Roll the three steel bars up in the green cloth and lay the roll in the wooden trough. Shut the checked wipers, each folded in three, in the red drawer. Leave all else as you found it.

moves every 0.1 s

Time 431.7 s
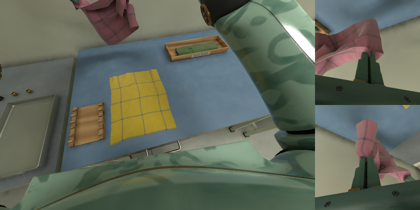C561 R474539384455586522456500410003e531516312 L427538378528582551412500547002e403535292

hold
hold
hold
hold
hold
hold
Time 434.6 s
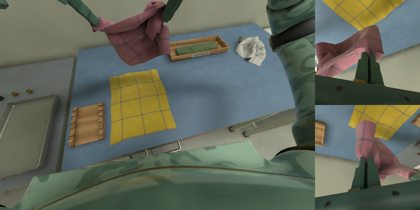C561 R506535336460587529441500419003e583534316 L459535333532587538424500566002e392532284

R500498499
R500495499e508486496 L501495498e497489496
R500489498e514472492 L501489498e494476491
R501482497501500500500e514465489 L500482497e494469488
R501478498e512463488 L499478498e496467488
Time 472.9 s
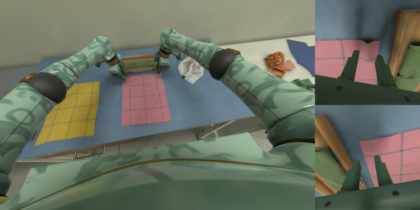C561 R501624380474597505510508401027e554558318 L448625370519598509507489599032e420561296

R503485497 L496480494503499501500
R508485490500500499500e526493503 L492482486504498501500
R514484481499500499503e537492502 L488483478505496502503
R521483472498500499500 L485484469507494504500
R526482466498501498500 L482484462507493505500
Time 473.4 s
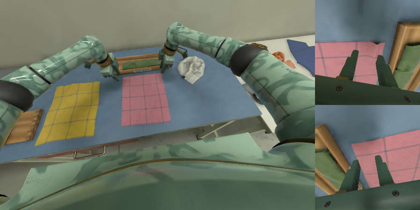C561 R508616371476597505510507401030e570555318 L442616359512597521500478598035e400559287

R530482461497501497500 L479484457507492505500
R532483459497500498504 L478485455508492505500e458488465
R532484459497500498500 L478487455508492505500
R531485459496500497500 L478487456507492505500
R528487463 L480489461506493504500
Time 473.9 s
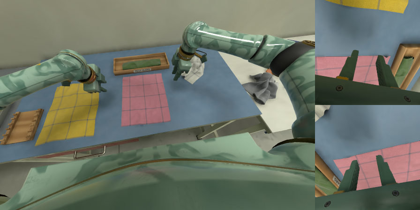C561 R525607350481598501509503400034e595549312 L430608335499593537489463592035e378554268

R524489469497501498504 L483491467505494504500
R517493478 L488494476503495503500
R511496486498500499500 L492497485502497502500
R506498493 L496499493501498501500
hold
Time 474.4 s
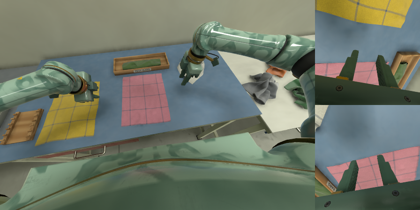C561 R532604341482598499509501400038e605546307 L425606325493591542484457589035e372551259

L499500500
hold
hold
B494502500
B483504501
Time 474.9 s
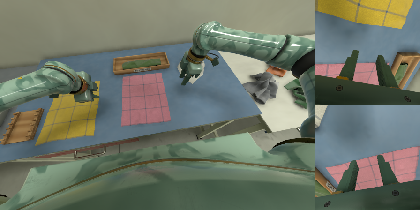C561 R532604341483598498509500400038e605546306 L425606325492591541484458589035e372551259

B471507502
B461510503
L500498497 B453513503
B446514503
B441515504
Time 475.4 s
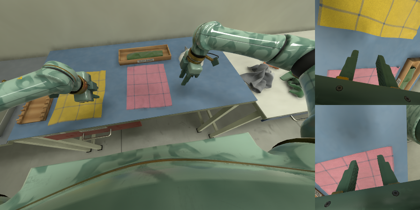C561 R532604341483598498509500400038e605546309 L425606325493591541484458589035e373551262

B439516504
B439516504
B441515504
B446514504
B454512503
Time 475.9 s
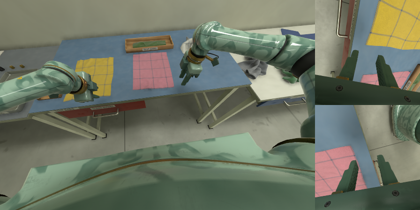C561 R532604342483598499509500400038e605546310 L425606326493591542484457589035e372551262

B463510502
B473507502
B484504501
hold
hold
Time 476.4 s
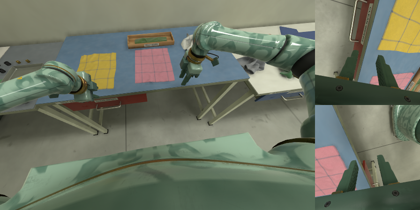C561 R532604341483598499509500400038e605546307 L425606326493591542484457589035e372551259

hold
hold
hold
L500506494502500500500
L499514489504500501500
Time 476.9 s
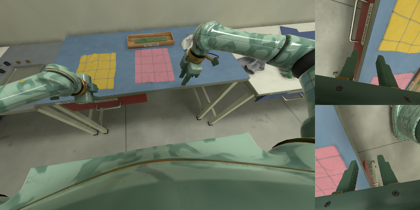C561 R532604341483598499509500400038e605546307 L425607325492590543484457589035e372552258

L498520485506501501500
L497525483507501501500
L496529483508500501500
L496531485510500501500
L496532488511501502500
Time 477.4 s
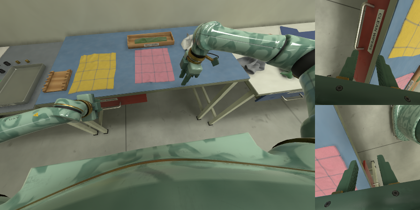C561 R532604341483598499509500400038e605546307 L423622316491583555486444582035e370559248

L496531493511501502500
L494533500511501502500
L494535507510501501500
L494539512510501501500
L493541516510501502500e513521506
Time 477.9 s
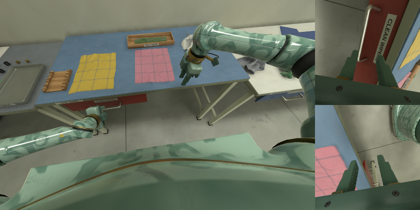C561 R532604341483598499509500400038e605546307 L420644319489569572489428568035e373569243

L492539517508501502500
L493534517506500501500
L495526513505500501500
L496517509
L498508505501500500500
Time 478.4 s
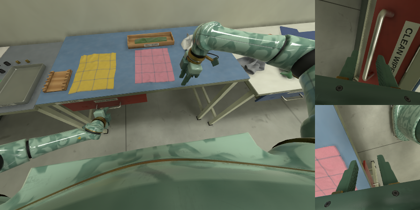C561 R532604341483598499509500400038e605546307 L417659326489562578491422561035e380579247

L499501502
hold
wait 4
L500500501
hold
hold
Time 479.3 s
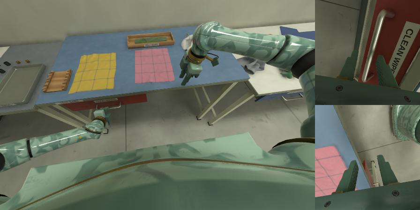C561 R532604341483598499509500400038e605546307 L417659326489562578491421561035e380579247

L500499500
hold
L499499502
L499499505
L499501509
L499505512
L498507513
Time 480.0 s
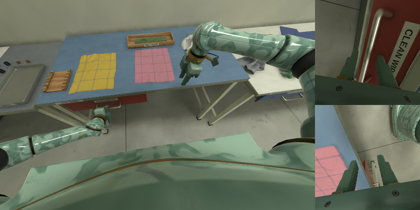C561 R532604341483598499509500400038e605546307 L416659329489562578491421561035e382580249

L498508511
L499506507
hold
hold
L500499500501500500482
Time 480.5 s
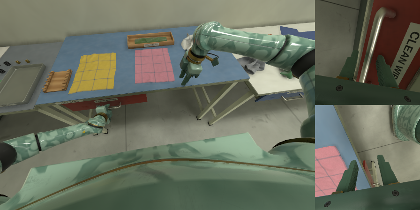C561 R532604341483598499509500400038e605546307 L416662333489562578491421561035e384581251

hold
L501500500500500500500
hold
hold
L500499499500500500483
